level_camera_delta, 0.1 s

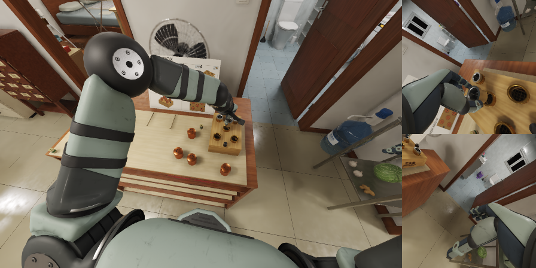R 505 327 128, 1 100 1, 23 -1 97, 81, tips 13 -10 103, 18 89 104, 3 90 105, -11 90 102. L 129 463 412, 0 100 1, -55 1 -83, 20, tips 13 -15 105, 12 -59 105, 6 -36 58, -9 -35 51. Base. Head 11 54. Camera 614, 0 81 58, 100 0 0

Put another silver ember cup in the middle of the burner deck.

R500500500 L500516502499500501485t500495499i501504499m500500501r500500500 B500500500
